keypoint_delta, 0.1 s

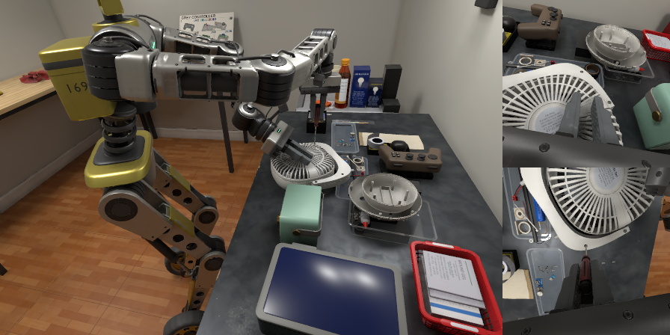R 172 370 797, -2 100 0, -100 -2 2, 14. L 119 430 647, 79 51 -34, -40 1 -92, 16. Base. Camera 1271, -5 57 82, 100 8 0

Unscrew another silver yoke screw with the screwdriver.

R500507499486500500514500499 L501508502495506501495507501 B500500500
